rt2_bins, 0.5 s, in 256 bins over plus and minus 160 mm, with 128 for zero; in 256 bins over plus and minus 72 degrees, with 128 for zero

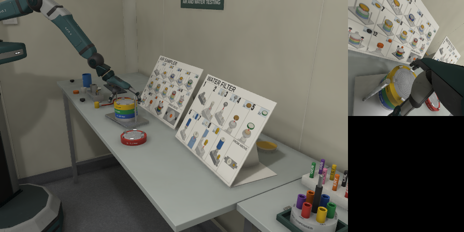R 740 117 938, 4 1 -100, 99 15 4, 96, tips 16 -28 114, 21 124 112, 3 123 114. Base. Camera 1403 -1165 1412, -28 89 -36, 95 31 0

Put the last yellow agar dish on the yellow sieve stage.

0 127 126 157 128 128 128 0 128 128 128 128 128 128 128 128 128 128 128 128
